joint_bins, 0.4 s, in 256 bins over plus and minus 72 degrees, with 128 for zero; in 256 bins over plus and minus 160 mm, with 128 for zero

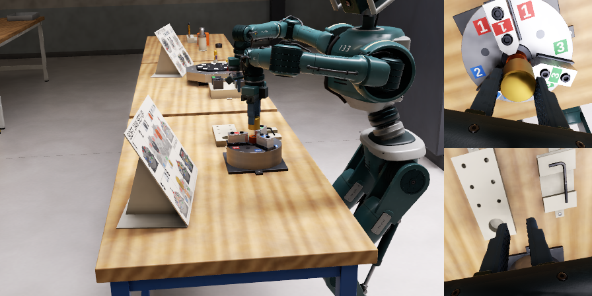R joints 110 69 -102 115 -81 93 135, 397 -312 196, -1 0 -100, -100 0 1, 22. L joints 101 12 -99 98 99 -82 54, 399 -23 156, 1 0 -100, -52 -86 0, 40. Torso joints 373. Base. Camera 671 1836 692, -8 -94 -32, -100 9 -2

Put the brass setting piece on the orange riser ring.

128 128 128 128 128 128 128 51 126 128 127 128 127 129 127 3 128 128 128 128
